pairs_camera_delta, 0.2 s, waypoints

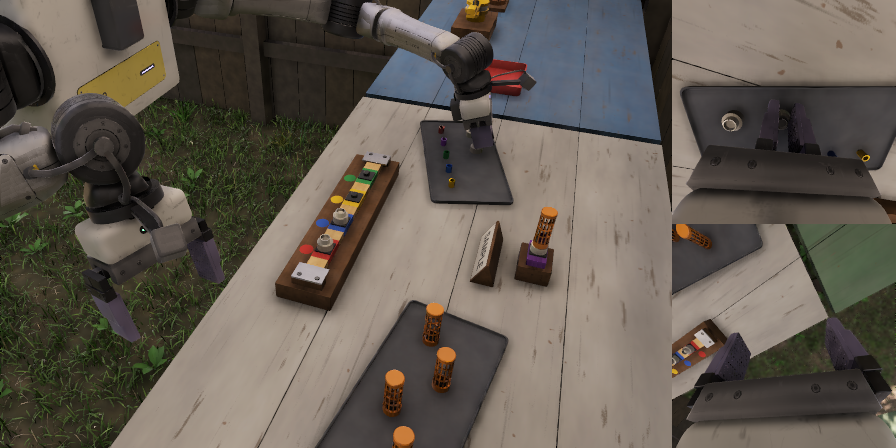R -172 73 583, 23 87 44, -66 47 -58, 94. L 298 -174 1152, 32 78 54, -21 61 -76, 15. Camera 628, 0 -78 -63

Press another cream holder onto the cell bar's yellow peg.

R: position x=+0 y=+0 z=+0 | L: position x=-3 y=-1 z=-4 rotation rx=+0.0 ry=+0.2 rz=+0.2 grip=-7
